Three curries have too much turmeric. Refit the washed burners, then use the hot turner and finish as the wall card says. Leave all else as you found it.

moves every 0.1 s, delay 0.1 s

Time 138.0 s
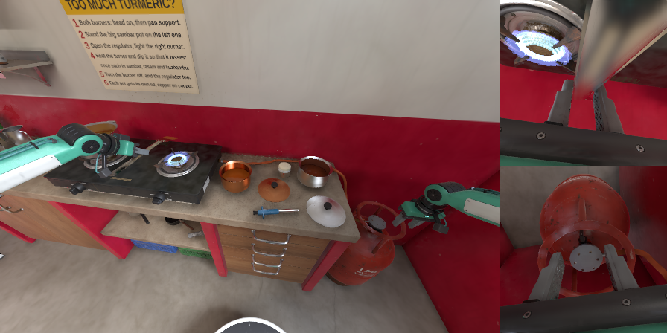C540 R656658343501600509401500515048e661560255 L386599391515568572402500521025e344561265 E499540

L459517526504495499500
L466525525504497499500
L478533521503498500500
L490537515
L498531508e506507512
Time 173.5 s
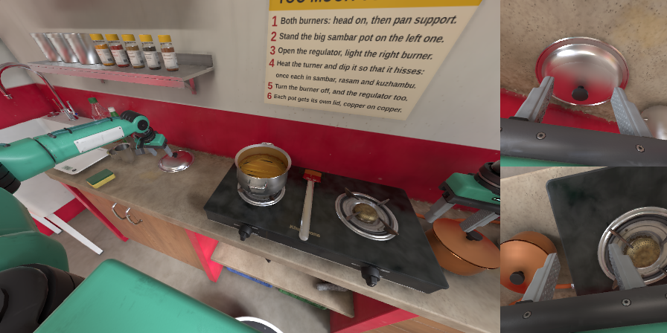C540 R617592305500600500406500534058e659540221 L393620414503594534400500508068e360559309 E520540

hold
hold
hold
hold
L501502507500500500497
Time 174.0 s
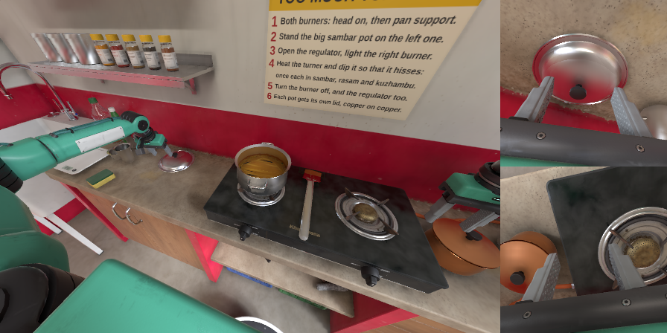C540 R617591305500600500406500534058e659540222 L393620415503594534400500508068e360559309 E520540

L502506516
L504511526500500500493
L504515533500500500487
L504517534
L503519530
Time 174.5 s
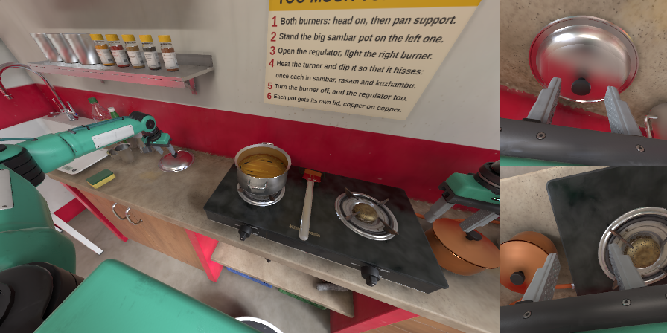C540 R617592305500600500406500534058e659540222 L394626427503594534400500509052e370560321 E520540

L502520521
L501520513
L501517507
L500513504
L501506502
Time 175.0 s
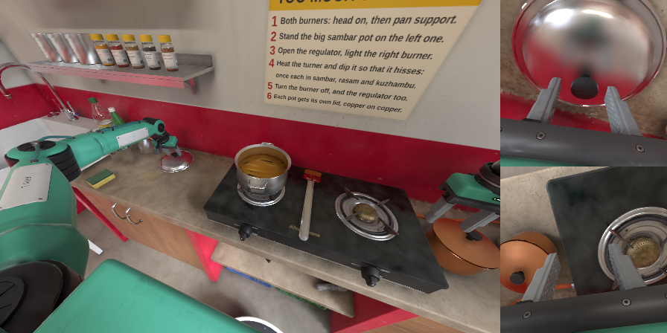C540 R617591305500600500406500534058e659540221 L395636436503594534400500509052e377565328 E520540

L500501500
hold
L500498499500500500460
L500498499500500500460
L500499499500500500460
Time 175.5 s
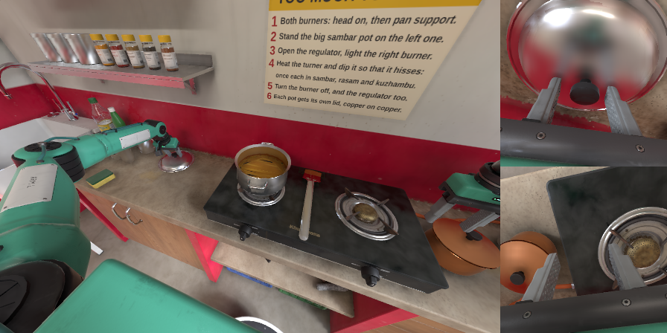C540 R617591305500600500406500534058e659540221 L395638437503594534400500508042e377565329 E520540

L501499499500500500468
hold
hold
hold
hold
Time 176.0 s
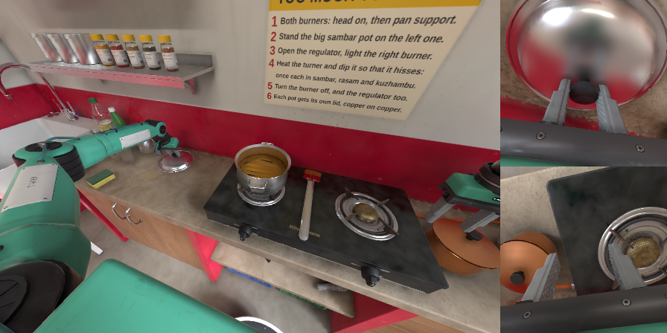C540 R617591305500600500406500534058e659540221 L395638437503594534400500508031e378565329 E520540

L500488497e499493499
L501476493e495488497
L502470478
L505471461
L505473451
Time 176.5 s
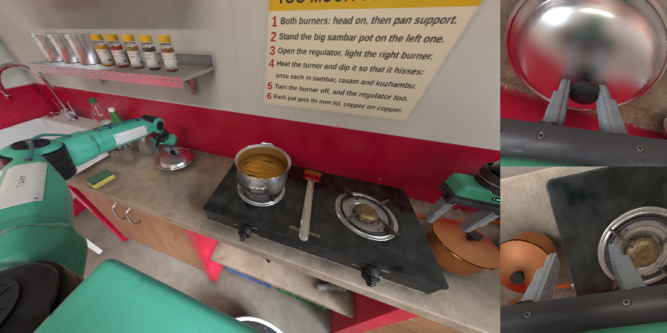C540 R617592305500600500406500534058e659540221 L396630431503594534400500508031e369560321 E520540

L507476448500500500500
L510477448
L513475451
L519471455
L525467461
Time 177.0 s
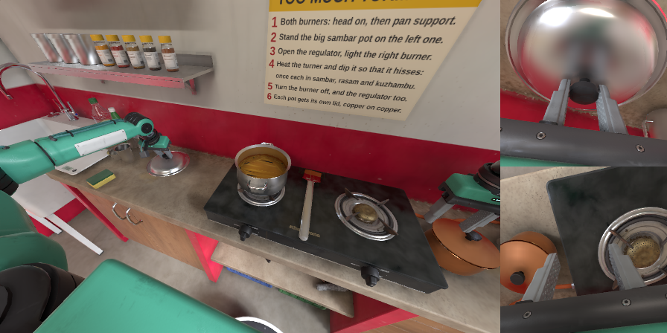C540 R617592305500600500406500534058e659540222 L402617405503594534400500508031e356559303 E520540

L531465468
L536463474
L539461478
L539461480
L539461481e511489517
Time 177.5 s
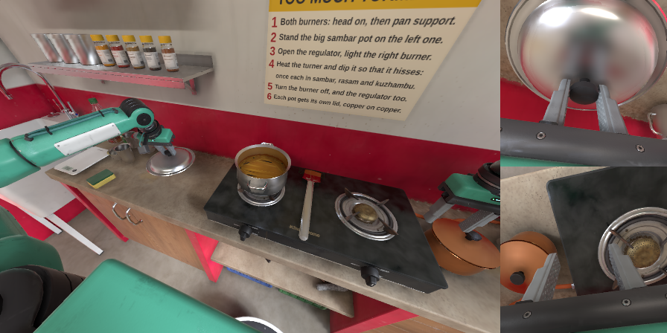C540 R617592305500600500406500534058e659540222 L419598390502594534400500508031e357557304 E520540

L540461482e513486520
L541462481
L541464481500501500500
L544468482500502500500
L547472483500503500500
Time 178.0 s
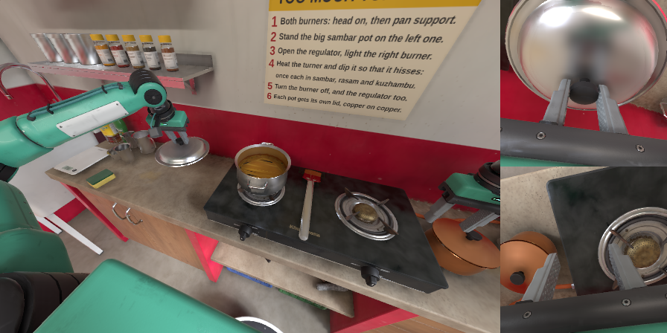C540 R617592305500600500406500534058e659540222 L440578381503594534400500509031e365549315 E520540

L550478484500504500500e527481528
L552484485500506499500e531481528
L554490487500507499500e533484528
L555495488500508500500e537486529
L556499489500509500500e539488528
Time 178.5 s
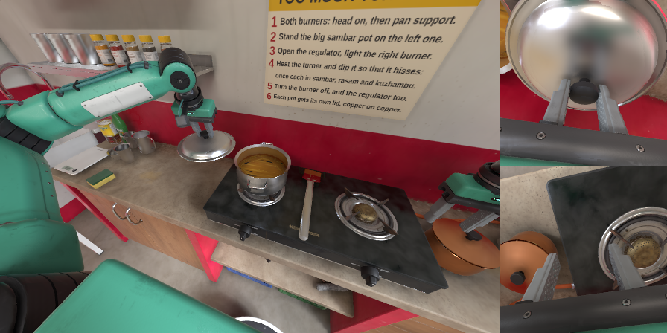C540 R617592305500600500406500534058e659540222 L468570374506594534402500519031e381540330 E520540

L556501490500509499500e540490526
L556501490500509499500e542490524
L555501490500509500500
L553503490500509500500
L549506491500508499500
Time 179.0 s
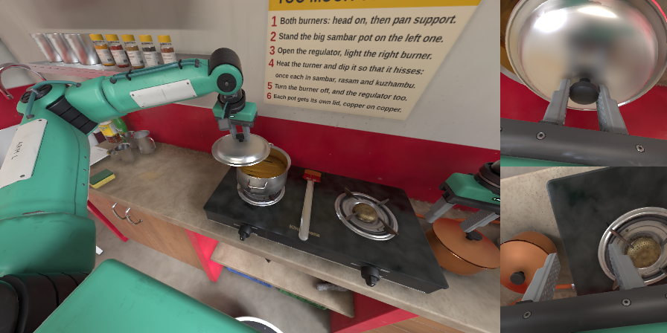C540 R617592305500600500406500534058e658540222 L495570370511594532406499533031e399535340 E520540

L533512493500506499500
L517517496
L505517498e504506503
L499515499500501500500e499504501
L498508499
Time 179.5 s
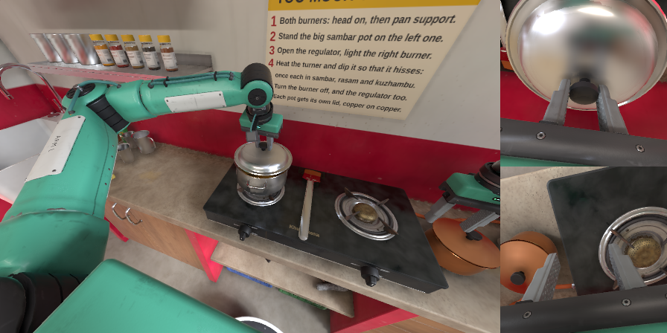C540 R617591305500600500406500534058e658540221 L511579367514594531409500541031e411537346 E520540

hold
hold
hold
L499501499500500500527
hold
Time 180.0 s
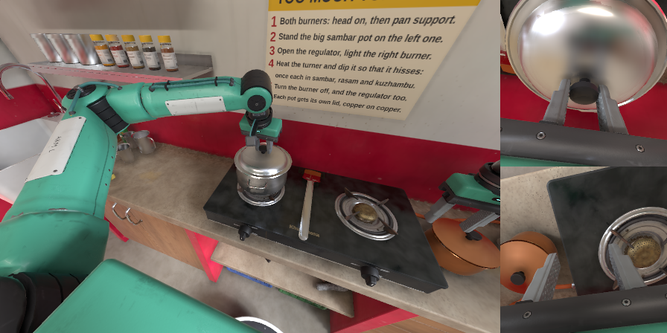C540 R617592305500600500406500534058e658540222 L511580367514594531409500542031e411537346 E520540

hold
hold
hold
hold
L499497499
